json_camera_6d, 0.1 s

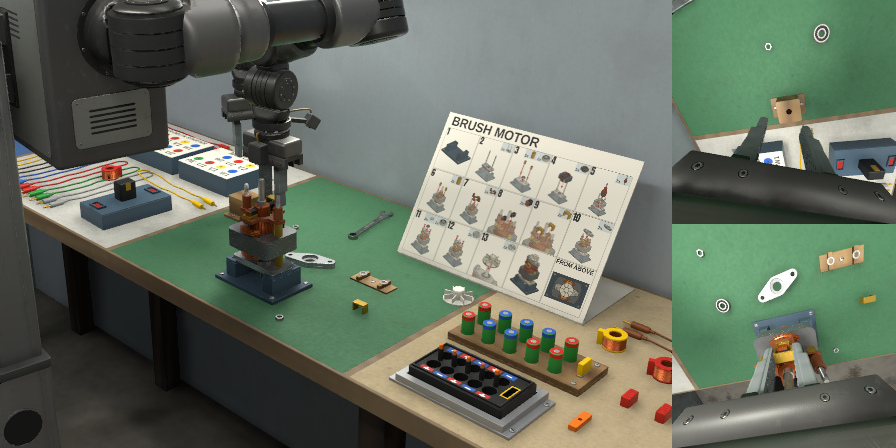R -115 -48 1707, 0 92 40, 73 28 -63, 25. L -182 -160 1991, -1 92 40, -92 15 -37, 45. Base. Camera 1678, 1 -92 -40
{"right": {"position": [-0.115, -0.048, 1.707], "rotation": [0.686, -0.290, 0.667, 0.727, 0.279, -0.627], "gripper": 0.025}, "left": {"position": [-0.182, -0.160, 1.991], "rotation": [0.403, 0.367, -0.838, -0.915, 0.155, -0.372], "gripper": 0.045}, "base": [0.000, 0.000, 0.000]}

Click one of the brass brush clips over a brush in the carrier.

{"right": {"position": [-0.115, -0.044, 1.709], "rotation": [0.687, -0.291, 0.666, 0.727, 0.280, -0.627], "gripper": 0.015}, "left": {"position": [-0.182, -0.161, 1.991], "rotation": [0.403, 0.366, -0.839, -0.915, 0.155, -0.371], "gripper": 0.045}, "base": [0.000, 0.000, 0.000]}
